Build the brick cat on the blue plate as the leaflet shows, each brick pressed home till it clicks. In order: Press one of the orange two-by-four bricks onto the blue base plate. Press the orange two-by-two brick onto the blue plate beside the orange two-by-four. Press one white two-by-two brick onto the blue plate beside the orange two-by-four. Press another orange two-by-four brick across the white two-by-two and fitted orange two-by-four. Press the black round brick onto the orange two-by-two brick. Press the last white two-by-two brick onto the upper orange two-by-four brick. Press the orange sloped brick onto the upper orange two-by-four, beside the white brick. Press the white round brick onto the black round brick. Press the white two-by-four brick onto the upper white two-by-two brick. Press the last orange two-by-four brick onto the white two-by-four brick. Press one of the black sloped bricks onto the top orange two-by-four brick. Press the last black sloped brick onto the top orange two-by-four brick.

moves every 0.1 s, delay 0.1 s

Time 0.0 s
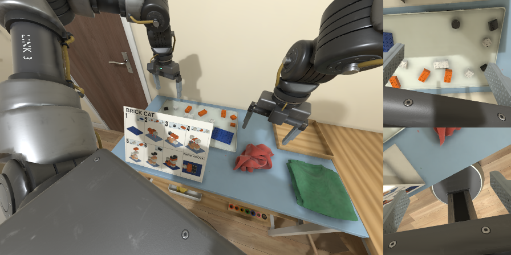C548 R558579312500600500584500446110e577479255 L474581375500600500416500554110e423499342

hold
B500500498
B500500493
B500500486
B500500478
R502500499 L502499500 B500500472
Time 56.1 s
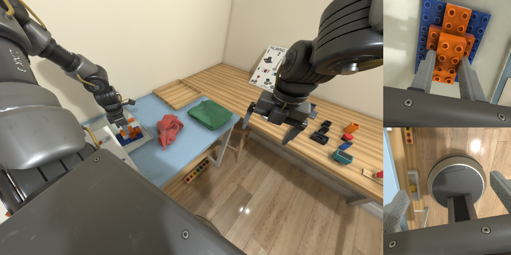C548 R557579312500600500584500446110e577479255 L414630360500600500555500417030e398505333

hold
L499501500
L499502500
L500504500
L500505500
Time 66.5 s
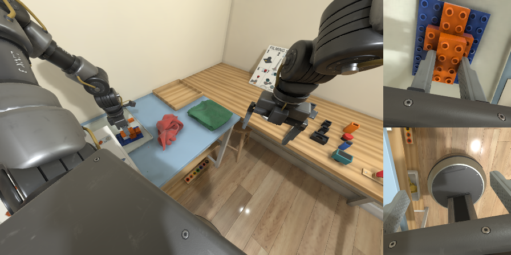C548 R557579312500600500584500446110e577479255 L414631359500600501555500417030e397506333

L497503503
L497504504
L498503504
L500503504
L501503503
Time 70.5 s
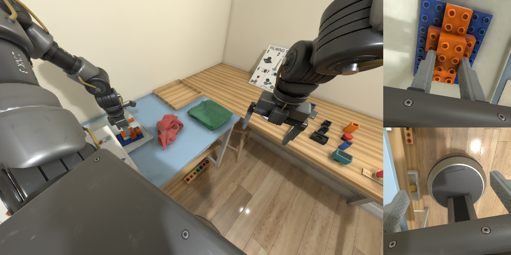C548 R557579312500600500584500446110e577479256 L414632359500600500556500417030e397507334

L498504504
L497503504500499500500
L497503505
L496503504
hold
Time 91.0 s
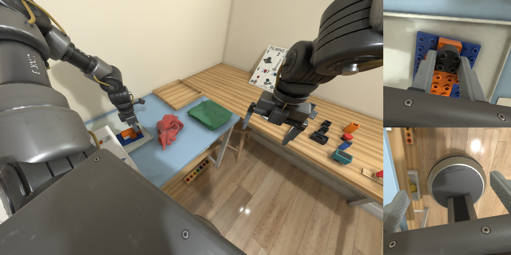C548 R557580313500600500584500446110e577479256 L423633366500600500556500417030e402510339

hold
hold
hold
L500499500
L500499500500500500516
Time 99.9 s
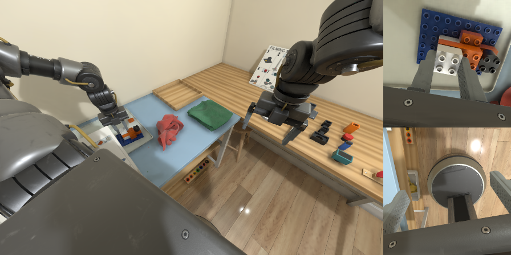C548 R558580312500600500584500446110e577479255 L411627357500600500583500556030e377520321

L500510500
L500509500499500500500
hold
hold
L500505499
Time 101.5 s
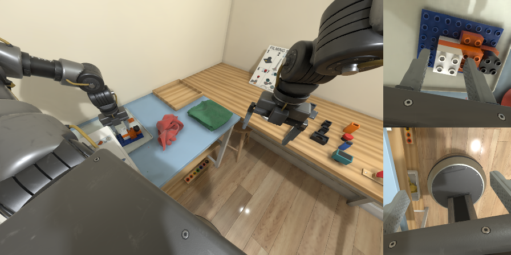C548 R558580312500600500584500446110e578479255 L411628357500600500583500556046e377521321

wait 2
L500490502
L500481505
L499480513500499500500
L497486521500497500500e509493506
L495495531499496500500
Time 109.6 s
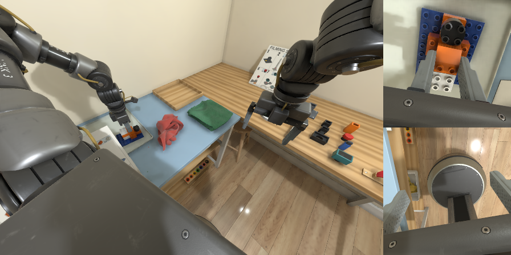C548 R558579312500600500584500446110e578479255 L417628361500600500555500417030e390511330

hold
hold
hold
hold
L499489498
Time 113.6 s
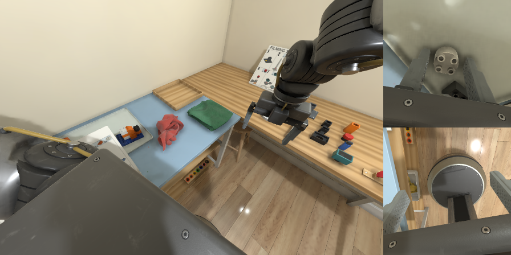C548 R558579312500600500584500446110e578479255 L332639289500600500600500501046e361515271

L500500500500501500460
L500500500500500500460
L500500500501500500469
hold
L501499499500500500500
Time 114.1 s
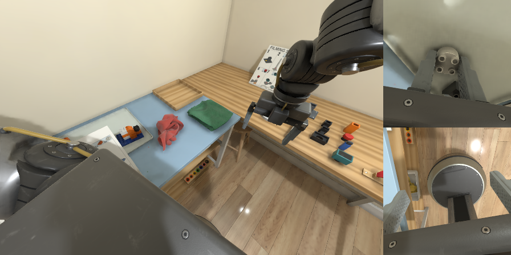C548 R558579312500600500584500446110e578479255 L332639289500600500600500500030e361515270

hold
L500500500
hold
hold
hold
L505491504500501500500
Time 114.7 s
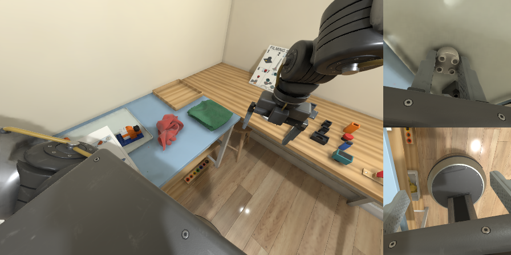C548 R558579312500600500584500446110e578479255 L332639289500600500600500500030e361514271

L511482509500503500500
L521478516500506500500e510480503
L530480524500509500500
L539482532500512500500
L546483538500514499500
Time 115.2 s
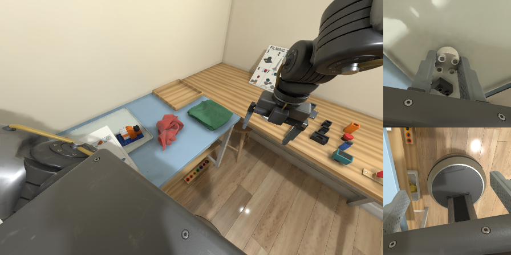C548 R558579312500600500584500446110e577479255 L342630297499600500599501489030e367504275

L549485541500515499500
L549486540500515500500
L550487541500515500500e510492523
L550489541500515499500e508496524
L549491540500515499500e509498528
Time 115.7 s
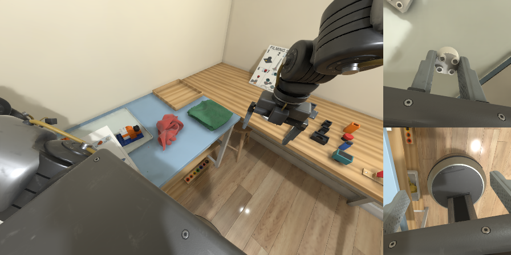C548 R557579312500600500584500446110e577479255 L368622319499600500593501462030e373498288

L549492540500515499500
L549493540500514500500
L549495541500514500500
L549496541501515499500
L550497541501515499500
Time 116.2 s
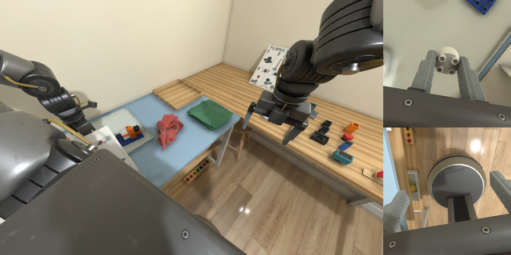C548 R557579312500600500584500446110e577479255 L394618340499600500579500439030e379501306

L550499541500515500500
L548501540500515500500e522514543
L543503536501513500500e524510538
L536504529501510499500e523508531
L526504521501508499500e517506522
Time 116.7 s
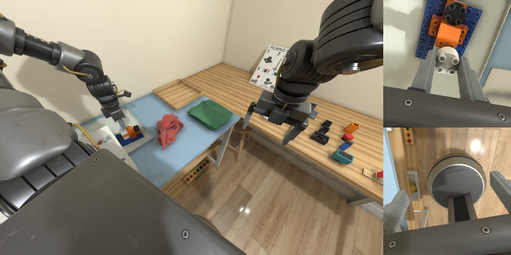C548 R557579312500600500584500446110e577479255 L418619360499600500561500421030e390507327

L515504513501505499500
L507503506
hold
hold
hold
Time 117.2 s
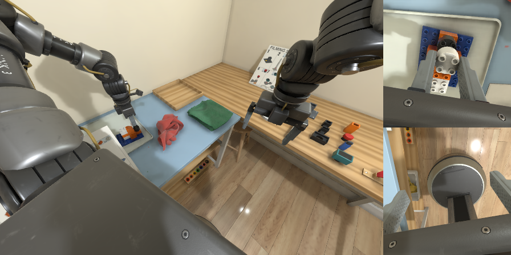C548 R558579312500600500584500446110e578479255 L424621365500600500556500417030e393509331

L501501501
L502504502
L502507502
L500509500
L499509499
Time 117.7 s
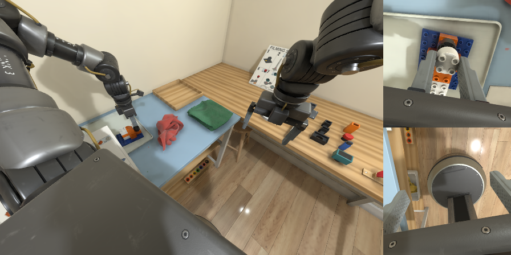C548 R557579312500600500584500446110e577479255 L425623366500600500556500417030e393511333

L499507499500501500500
L500505499
L500504500500500500500
L500504500
L500505500
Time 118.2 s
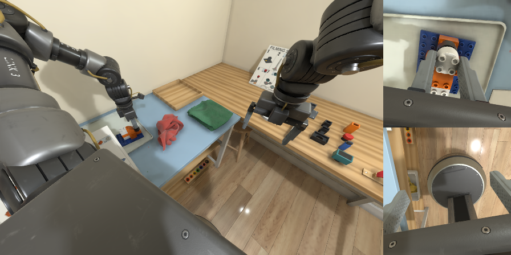C548 R558579312500600500584500446110e577479255 L424626366500600500556500417030e393513334

L500506500
L500507500
L500509500
L500510500
hold
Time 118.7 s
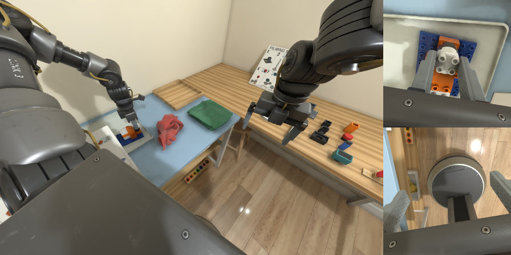C548 R557579312500600500584500446110e577479256 L424628366500600500556500417030e393514335

hold
L500504500
L500500500
L500499500
hold
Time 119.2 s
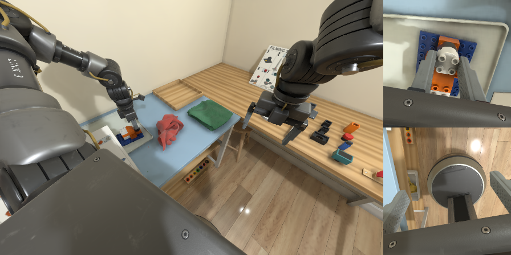C548 R558579312500600500584500446110e578479255 L424627366500600500556500417030e393513334

hold
hold
hold
L500500499500500500516
hold
hold
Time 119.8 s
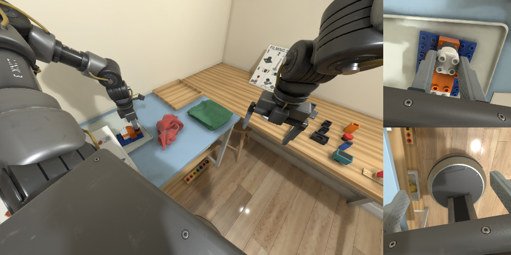C548 R558579312500600500584500446110e578479255 L424627366500600500556500417034e393514334

L500499500
hold
hold
hold
L500491500500500500496
L498483499
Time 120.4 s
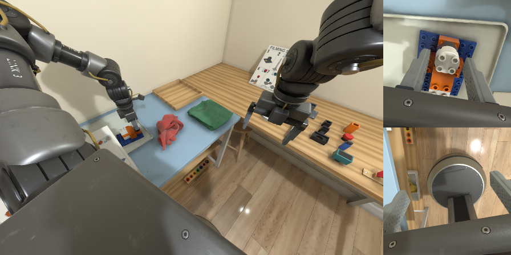C548 R558579312500600500584500446110e578479255 L424627366500600500556500417046e393512334

L490481496500499500500
L481484491
L468489487500498500500
L457494484500497500500
L449499480499496500500e479492469
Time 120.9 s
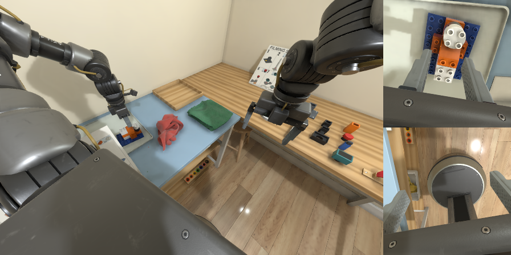C548 R557579312500600500584500446110e577479255 L414619362500600501558500418042e384508322

L445502478499496501500e484490470
L444505478500496501500e486493473
L443507478500496501500
L443510478500495500500
L443511477500495500500
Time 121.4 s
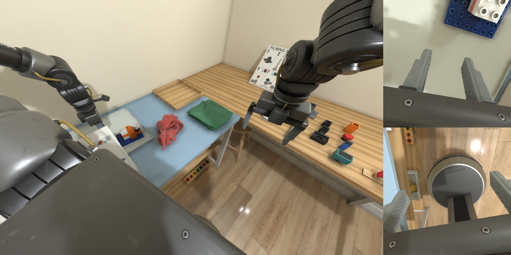C548 R557579312500600500584500446110e577479255 L385621351500600500563500423042e376505307

L443511477500496501500
L445511478500496501500
L452510481500496501500
L460509484500497500500
L472508489
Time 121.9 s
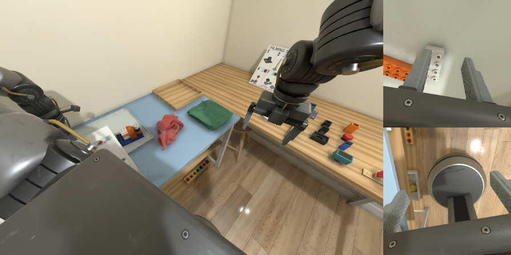C548 R558579312500600500584500446110e578479255 L357627339500600500569500428042e371508301

L484506494500499501500
L493503497
hold
hold
hold
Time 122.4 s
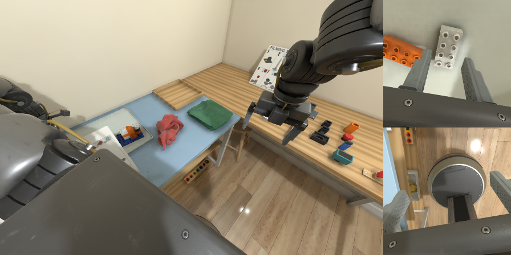C548 R558579312500600500584500446110e577479255 L350629337500600500570500429042e370510301

L500503500500500500504
L500507500
L500510500
L500512500
L500513500
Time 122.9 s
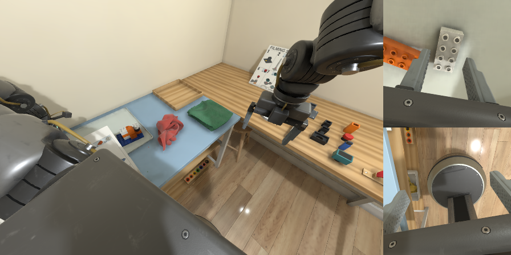C548 R558579312500600500584500446110e578479255 L350633337500600500570500429046e369513302

L501513500
L500511500
L500509500
hold
hold
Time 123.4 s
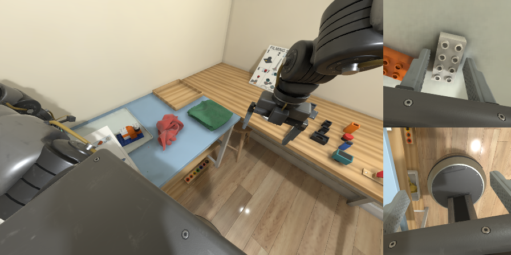C548 R558579312500600500584500446110e578479255 L350639337500600500570500429046e368517304

hold
L500500499500500500460
L500500500500500500460
L500500500500500500460
L500500500500500500460
L501500499500500500469
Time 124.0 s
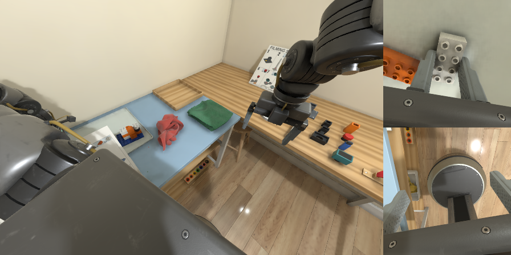C548 R558579312500600500584500446110e578479255 L350639337500600500570500429030e368517304

L501499500
hold
hold
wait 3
L505490501500496500500
L513480504500491500500
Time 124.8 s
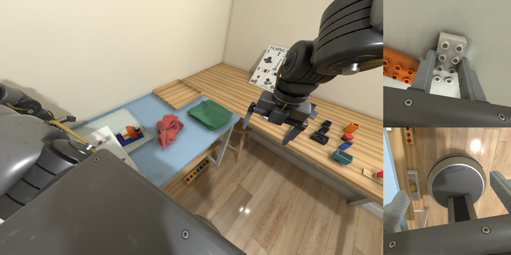C548 R558579312500600500584500446110e578479255 L350638337500600500571500429030e369515304

L525475508500484500500
L537475511500477500500
L548476515500469500500
L555477518500464500500
L559479519500462499500
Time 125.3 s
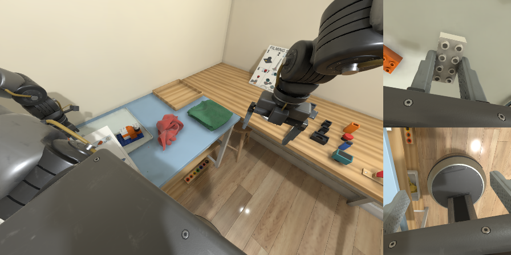C548 R558579312500600500584500446110e577479255 L369625343499600500593501464030e372508301

L559482518500462499500
L559486518499461499500
L558490518499462499500
L551495516500466500500
L542499514500472500500
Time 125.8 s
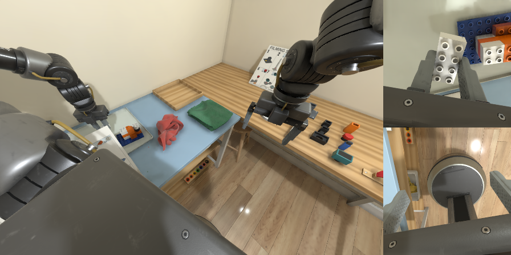C548 R558579312500600500584500446110e577479255 L400617353500600500595500532030e374512311

L530503510500480500500
L518505505500488500500
L509504502
hold
L500500500500499499500
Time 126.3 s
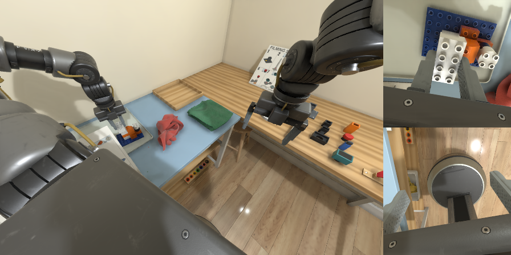C548 R558579312500600500584500446110e577479255 L411619356499600500583501556030e376517318

hold
L500500500500500500500
hold
hold
L501502500
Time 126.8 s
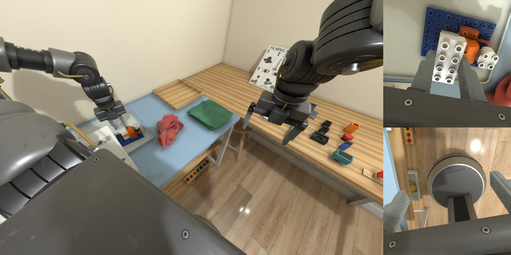C548 R558579312500600500584500446110e578479255 L411619356500600500583500556030e376517318

L502504501
L501505501
L500505500
L500505499
L500505500
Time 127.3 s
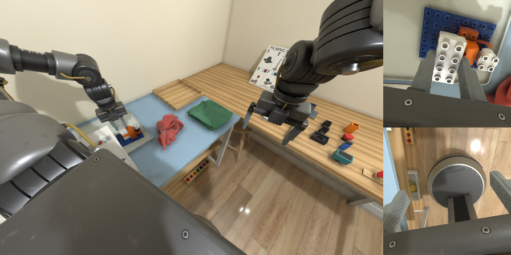C548 R558579312500600500584500446110e578479255 L411621357500600500583500556030e376519319

L500506500
L500507500
L500510500
L500510500
hold
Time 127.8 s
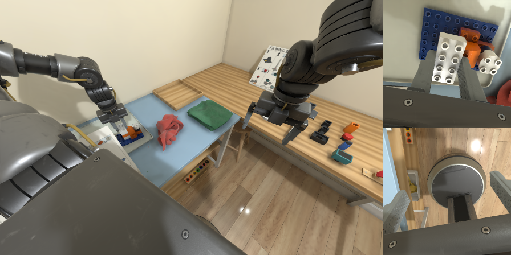C548 R557580312500600500584500446110e577479256 L411623357500600500583500556030e375521320

hold
L500504500
L500500500
hold
L500499500
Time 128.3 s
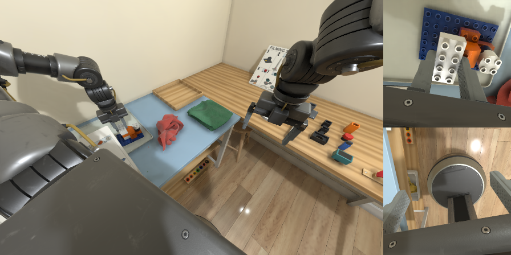C548 R558579312500600500584500446110e578479255 L411623357500600500583500556030e376520319

hold
hold
L500500500500500500516
hold
hold
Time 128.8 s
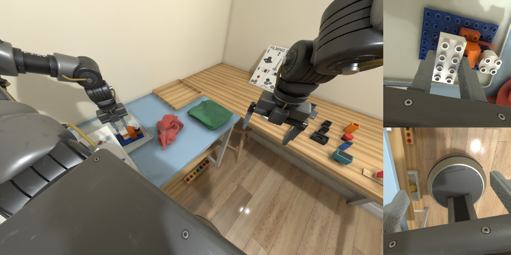C548 R558579312500600500584500446110e578479255 L411623357500600500583500556043e376520319

hold
hold
hold
L499489500
L496480499
L488480497
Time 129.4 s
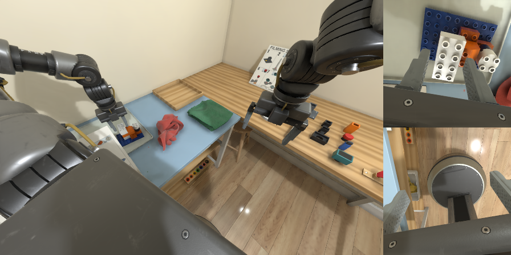C548 R558579312500600500584500446110e578479255 L410619357500600500583500556046e376517317

L477485496
L464492495500501500500
L453498493
L447502492500501500500
L444505491
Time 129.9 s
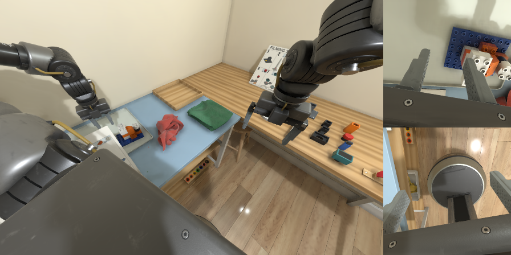C548 R558579312500600500584500446110e578479255 L390615354500600500583500555046e373510306

L443508491500501500500
L443511491
L442513491
L442514491501501501500
L443514491
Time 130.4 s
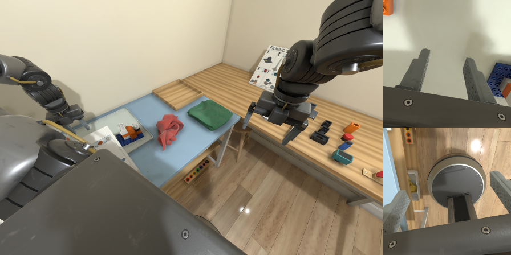C548 R558579312500600500584500446110e578479255 L359621349501600500584500554046e369512300

L445514492500501501500
L451514493
L460513494
L472510496
L483507497
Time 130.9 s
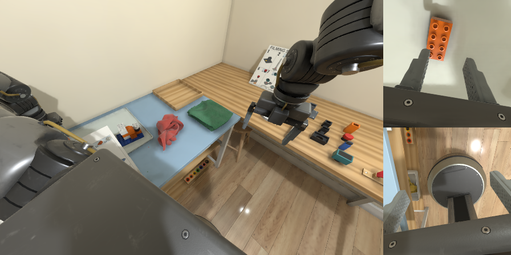C548 R558579312500600500584500446110e578479255 L336628345500600500585500553046e367520302

L493504498
hold
hold
L500500500500501500500
hold
L500502500500500500500
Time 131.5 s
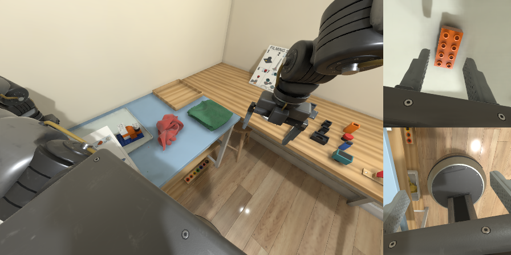C548 R558579312500600500584500446110e578479255 L333629345500600500585500552046e366521303

L501508500
L501513500
L501516501
L501516501
L501514500
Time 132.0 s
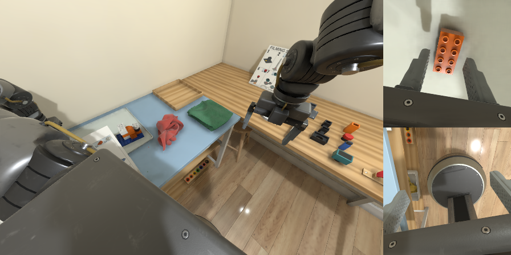C548 R558579312500600500584500446110e578479255 L334635345500600500585500553046e365525305

L501510500
hold
hold
hold
L500500500500500500460
L500500500500500500460
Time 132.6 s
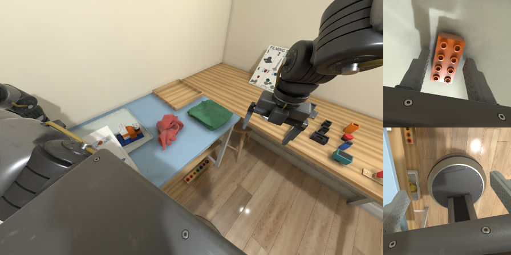C548 R558579312500600500584500446110e578479255 L334639345500600500585500553046e365527305

L500500499500500500460
L500500499500500500460
L500499500500500500469
hold
hold
hold
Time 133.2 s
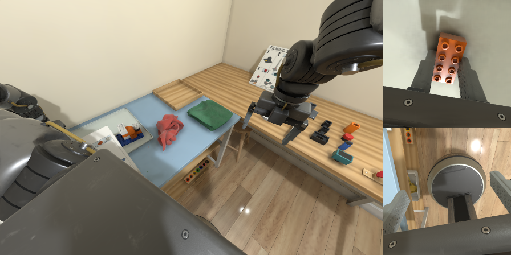C548 R558579312500600500584500446110e578479255 L334639345500600500585500553030e365527305

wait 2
L506492500
L514483502
L526476504
L539474505
L550473507500499500500
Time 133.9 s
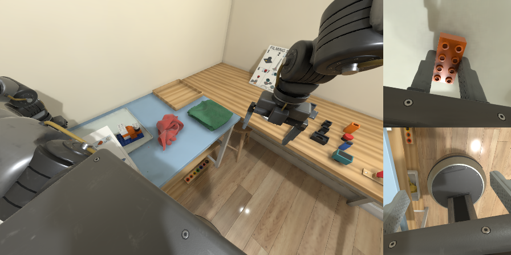C548 R558579312500600500584500446110e578479255 L345630347500600500585500553030e367518302

L558474508
L561476509500499499500
L563477509500499499500
L563479509
L563482509499499499500e506498510
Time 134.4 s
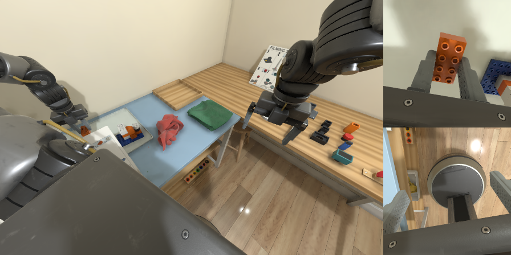C548 R558579312500600500584500446110e577479255 L376617351499600501584500554030e371509301

L563486510e506504517
L560490509500499499500
L553496508500499500500
L544500506
L532503505500499499500
